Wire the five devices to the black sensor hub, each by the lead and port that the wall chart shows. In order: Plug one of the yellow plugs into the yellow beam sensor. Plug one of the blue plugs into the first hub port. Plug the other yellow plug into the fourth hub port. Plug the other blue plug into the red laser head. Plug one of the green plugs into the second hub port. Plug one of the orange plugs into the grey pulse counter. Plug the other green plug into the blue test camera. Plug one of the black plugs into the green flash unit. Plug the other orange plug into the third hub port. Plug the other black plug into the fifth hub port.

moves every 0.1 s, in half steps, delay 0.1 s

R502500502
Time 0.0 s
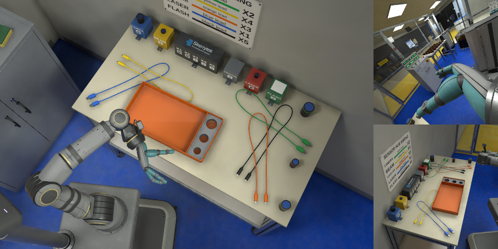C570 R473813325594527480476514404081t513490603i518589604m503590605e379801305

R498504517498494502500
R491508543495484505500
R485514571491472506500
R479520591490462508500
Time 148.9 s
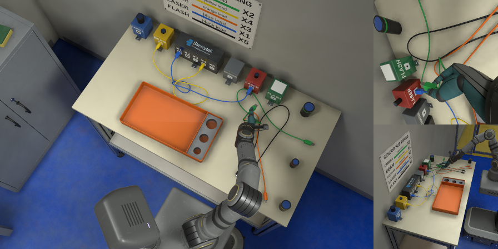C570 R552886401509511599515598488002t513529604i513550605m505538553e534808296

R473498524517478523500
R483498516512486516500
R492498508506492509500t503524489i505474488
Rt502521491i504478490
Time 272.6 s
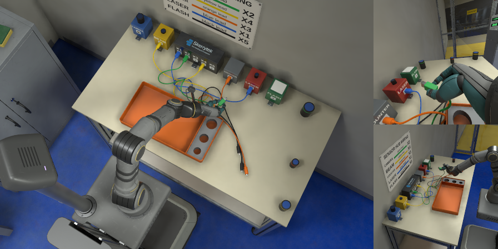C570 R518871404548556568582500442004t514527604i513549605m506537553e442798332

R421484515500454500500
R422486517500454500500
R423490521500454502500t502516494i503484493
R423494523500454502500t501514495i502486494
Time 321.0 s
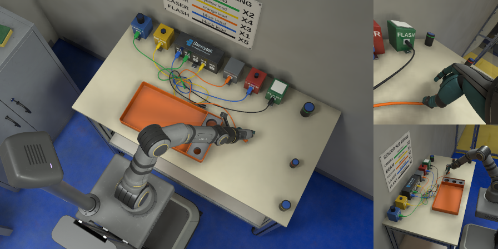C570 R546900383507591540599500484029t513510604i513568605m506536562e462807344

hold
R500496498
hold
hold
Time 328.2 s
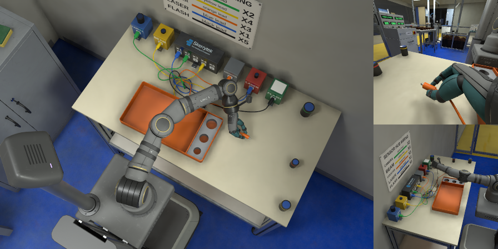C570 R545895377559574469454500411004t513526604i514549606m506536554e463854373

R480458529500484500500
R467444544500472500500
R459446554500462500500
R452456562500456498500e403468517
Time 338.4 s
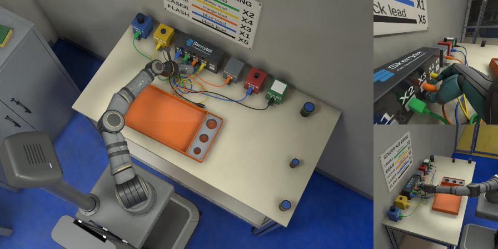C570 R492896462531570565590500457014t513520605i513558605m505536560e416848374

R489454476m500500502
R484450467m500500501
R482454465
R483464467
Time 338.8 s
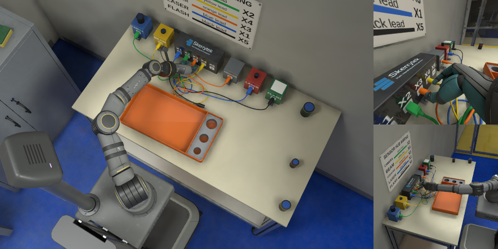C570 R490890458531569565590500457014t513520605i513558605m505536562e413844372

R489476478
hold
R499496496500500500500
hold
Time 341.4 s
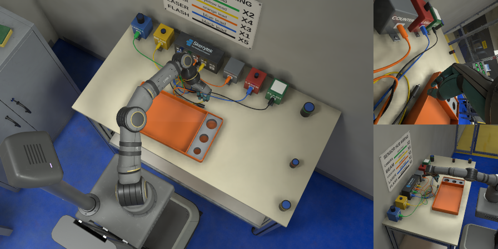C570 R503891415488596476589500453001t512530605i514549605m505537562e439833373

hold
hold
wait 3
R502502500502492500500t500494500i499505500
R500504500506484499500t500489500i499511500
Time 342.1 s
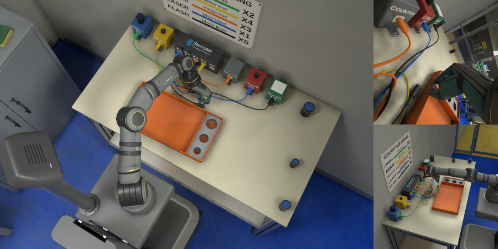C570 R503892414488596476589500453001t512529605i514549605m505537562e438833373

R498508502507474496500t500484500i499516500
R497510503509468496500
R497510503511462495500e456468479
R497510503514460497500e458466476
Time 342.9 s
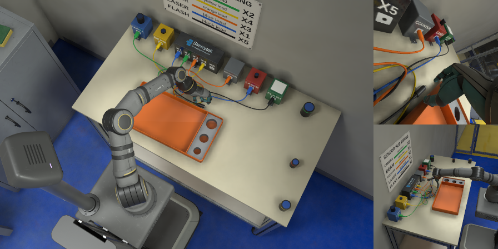C570 R502896416499599485600500491026t512513605i512566605m505537562e427822366

R500528498508476500500
R499536496
R502540498
R502536498
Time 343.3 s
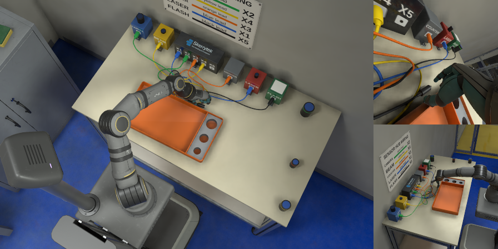C570 R502900416500599489600500504026t512513605i512566605m505537562e426820365

R502524498
hold
hold
Rt500504500i500497500
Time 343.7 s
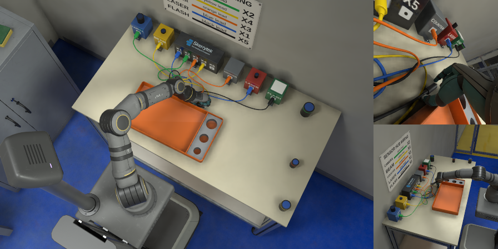C570 R502905415500599489600500504026t513513605i512566605m505537562e426822366

R500500500t500506500i500495500
Ri500495500
hold
Rt501508499i501493499m500500499
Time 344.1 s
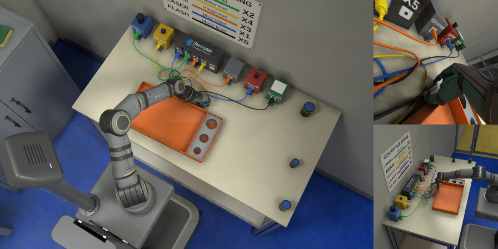C570 R502905415500599489600500504019t512517605i513562605m505537562e426822366

Rt501512498i501489498m500500497
R506500499i501489498
R520498498m500500497
R536498494502500500500t501507499i501494499m500500497
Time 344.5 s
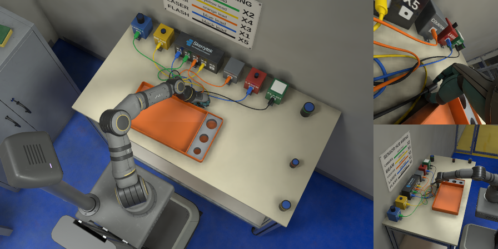C570 R502905415500599489600500504016t513519605i513559605m505537559e426822366

R546498494508494500500t500504499i500497499
R550498495516488500500t500501500i500499500m500500498
R551500499525482503500i500500501
R550500503531478503500t500501500m500500501
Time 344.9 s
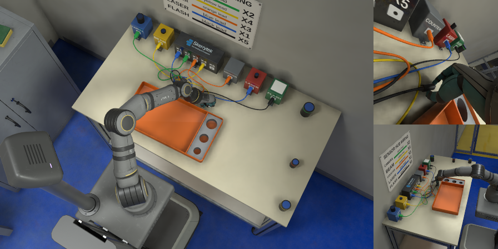C570 R510905415500600497600500510009t513524604i513555605m505537556e433820365

R544500505531478503500m500500502
R537500502526482505500
R523500501517488502500m500500499
Rt500497500i500503500m500500501
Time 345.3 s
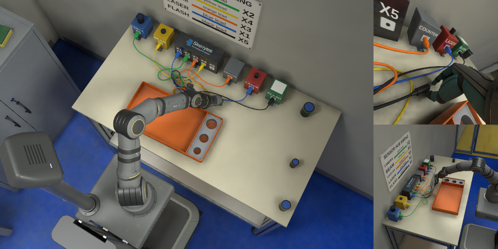C570 R517905416497599512598500521009t513524604i513555605m505536558e442815361

R504498501t500493500i500506500m500500502
Rt500489500i499510500
Rm500500502
Rm500500503
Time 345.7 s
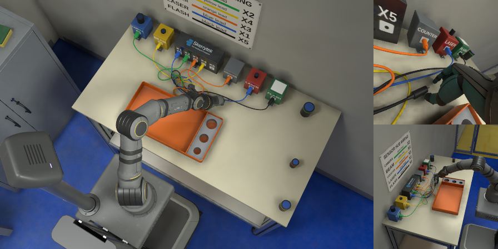C570 R517905416497599514598500522020t513517604i513562605m505536559e443815361

Ri500502500
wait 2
R500498500
R500482500502504500500
R500466500502508502500
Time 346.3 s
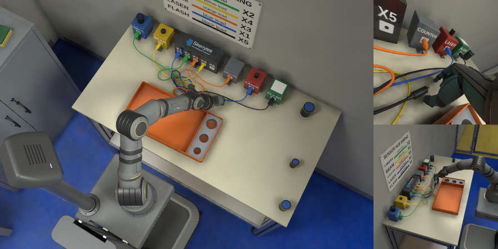C570 R517905416497599514598500522025t512513604i513565605m505536562e443815361

R498462500506518501500
R498468498511528502500
R496476501513534501500
R496478501513536501500
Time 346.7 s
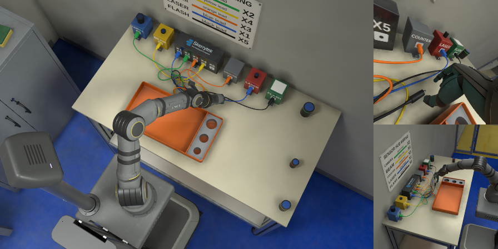C570 R517899417498598518599500510025t513513604i513565605m505536562e438814360

R496480501512536499500
R496480501512532499500
R496484501510526498500
R498488500506520499500
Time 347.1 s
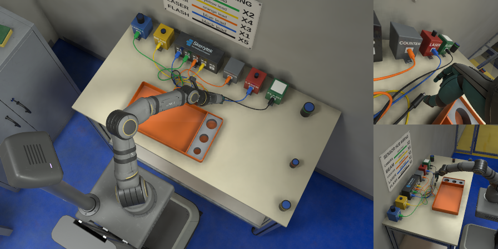C570 R516895417502597525599500490025t513513604i513565605m505536562e432816362

hold
hold
hold
hold
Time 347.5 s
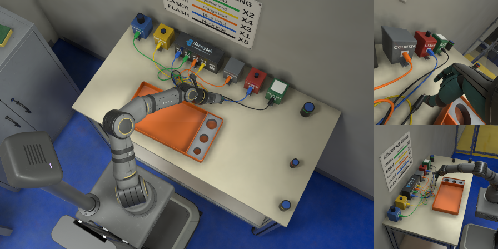C570 R516894417505596527599500483025t513513604i513565605m505536562e431817363

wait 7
R498494498504512499500t500505501i500495500
R494488499508522498500
R490484500512534497500t500505500i500495500
R490486500512538497500t500503499i500496499
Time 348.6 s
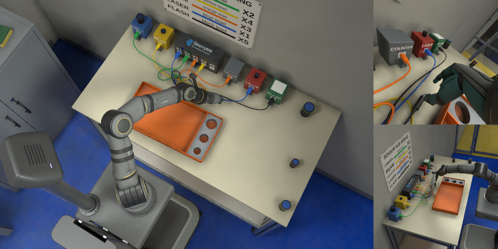C570 R515893417507595529597500476019t513517605i513561605m505536562e429818363

R488488503511542495500t501515496i502485496m500500498
R488490503511542494500t500502500i500497500m500501500
R486492503511544494500t501511497i501489497m500500499
R488494501511544494500t500494502i499507502m500500501
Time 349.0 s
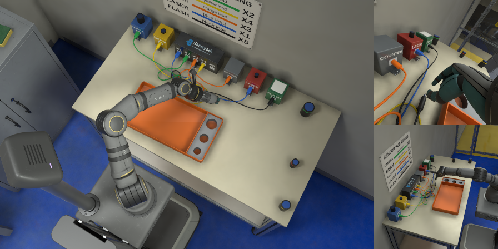C570 R513891417519593533587500450007t513525603i513552604m505537561e422824366

R486496501510544492500
R486496503510544492500i499508502
R484498503510542490500
R484498503508542490500
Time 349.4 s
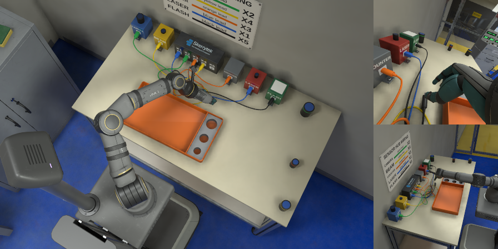C570 R511890418532589532571500429014t513520605i513558605m505537562e418832369

R484500503508542490500
R486502503506544490500
R486504503506544490500
R486506503506544489500
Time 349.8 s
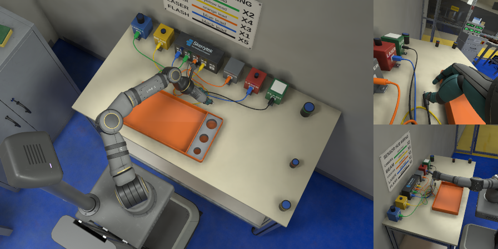C570 R509890418543586527553500415015t513520605i513558605m505537562e417837372

R487506505506542489500
R489508505506542489500
R489508505504542489500
R489510505503544487500
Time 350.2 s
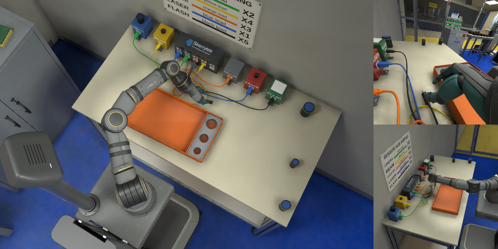C570 R506891419556581516527500404015t513520605i513558605m505537562e422845375

R489510505501544487500
R489514505501540487500
R482526504500528492500
R477538505
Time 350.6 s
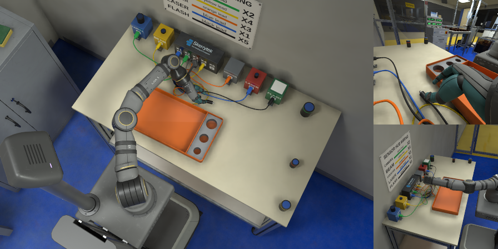C570 R504893419564577503506500400015t513520605i513558605m505537562e429851378

R480532502
hold
hold
hold
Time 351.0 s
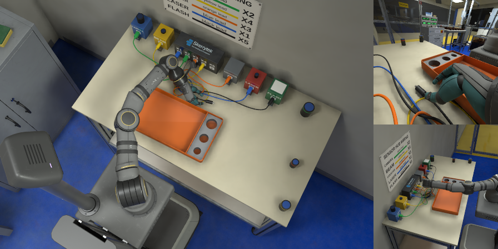C570 R501898420565576501502500400015t513520605i513558605m505537562e430854378

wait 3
R522506499
R540514497
R548522496
R540528495
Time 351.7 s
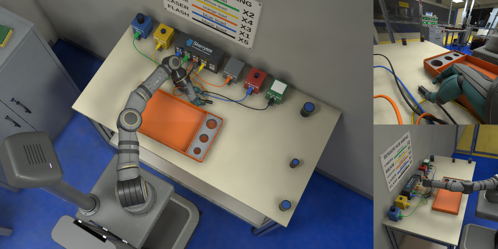C570 R505899420565576501502500400015t513520605i513558605m505537562e432855378

R526530496
R516532499
hold
R504512501
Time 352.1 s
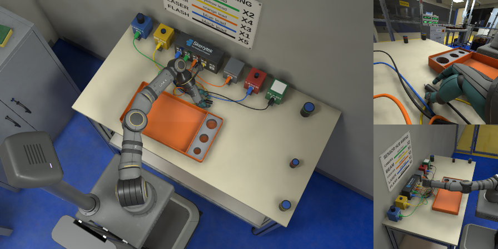C570 R509904419565576501502500400015t513520605i513558605m505537562e437858379

hold
Rt499504500i500497500
Rt499506500i500495500
Rt499506500
Rt499506500i500494500
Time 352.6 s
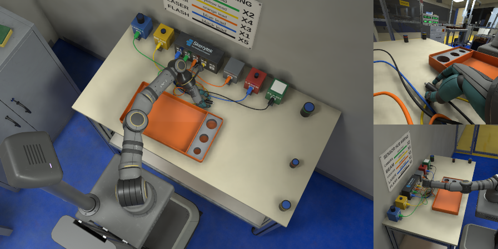C570 R510905419565576501502500400010t514523605i513556606m505537562e438859379

Rt499506500i500494500
Rt499506500i501494500
Rt499505498i500495498
Rt500513495i502487495m500500498
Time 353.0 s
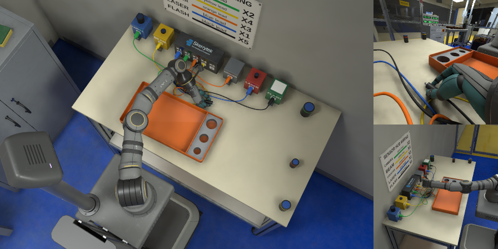C570 R510905419565576501502500400005t514527606i513552606m505537562e438859379

Rt501521491i503479491m500500497
R502502498t501523490i504478490
R502498498i501478490m500500497
R502478498t502521491m500500497
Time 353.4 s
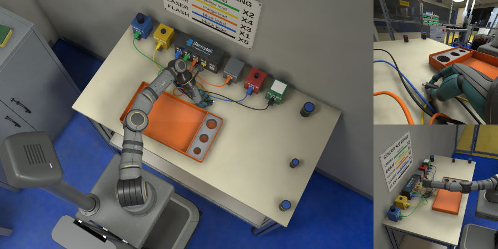C570 R510905420565576501502500400001t513530604i521550605m505537559e438859379

R502458498t504521491
R502444500t505519493i503481492m500500497
R502448500t505512496i502488496
R500464500t504510497i502491497m500500498
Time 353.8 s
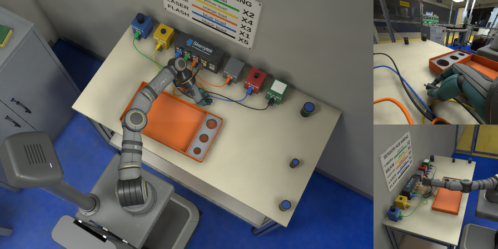C570 R510900419565576501502500400002t512529604i513550605m506537556e437856379

Rm500500498
Rt501510497i501490497
Rm500501498
hold
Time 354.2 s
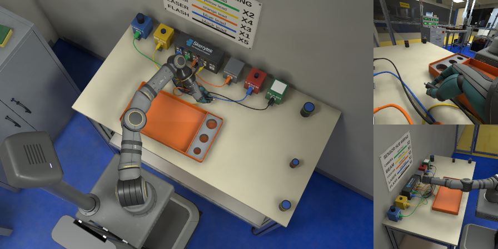C570 R510895419565576501502500400003t514529604i513551605m506537554e437854378

hold
R501488506500490500500
R501478514500480500500
R501474522500468502500
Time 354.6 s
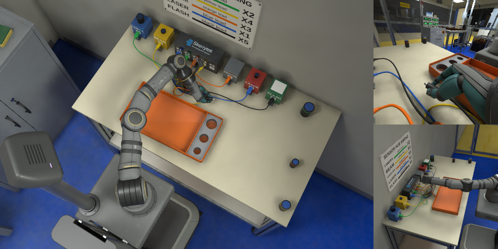C570 R510895420565576502503500400004t514529604i513551606m506538553e436854378

R499478525500460502500e445482494
R498484527500456500500
R498488529500456500500t501511497i502488496
R499490531500456500500t501513496i502486495
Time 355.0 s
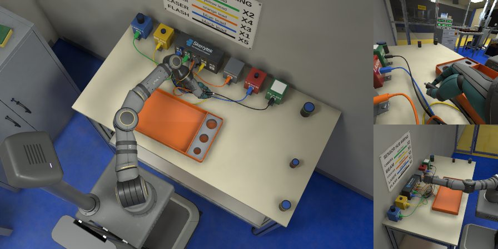C570 R509891424562577515524500403004t514529604i513551606m506538552e428850378

R499492531500456500500t501511497i502488496
R497496531500454500500t501511496
R497498531500454500500t501510497i502489497
R499498531500456500500
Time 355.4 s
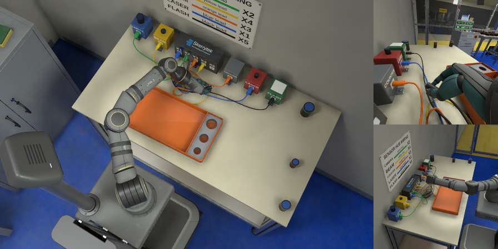C570 R508890431555577533552500414003t514529604i513551606m506538552e420846375

R499498531500456500500i502489496
R499498531500456500500
R501500531500454500500
R501502533500454500500
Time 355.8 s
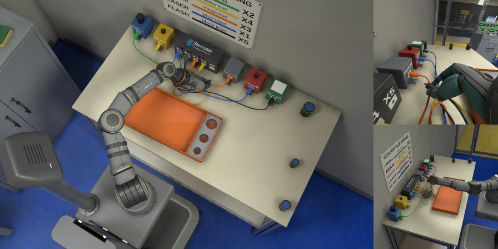C570 R508890436546577544570500428004t514528605i513551605m506538552e417843374

R501504533500456500500
R503506534500458500500
R505512534500462502500
R509524533500474502500t501513496i501487496
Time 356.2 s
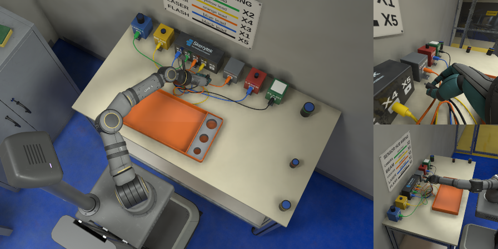C570 R507891443531578555588499452004t514528605i513551605m506538552e418838372

R511532530t502515495i502485495
R514532526t501513496i502487496
R513526522t501510497i502490496
hold
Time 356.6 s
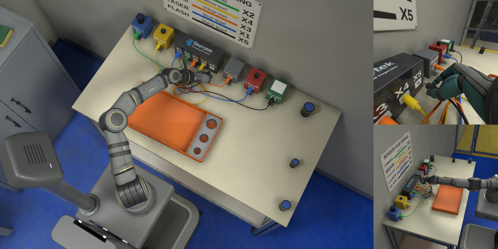C570 R509896449526578557591500459003t514529605i513551606m506538552e422841374

hold
R502500502502498500500
R502500500
hold
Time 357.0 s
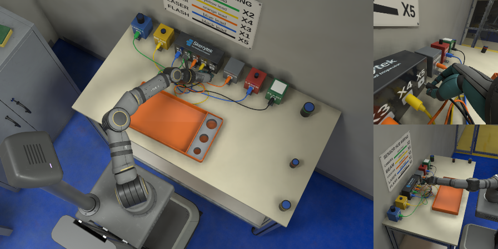C570 R509897450526578558591500459003t514528605i513551605m506538552e423842375

hold
hold
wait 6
R501498504
R501496506502498500500
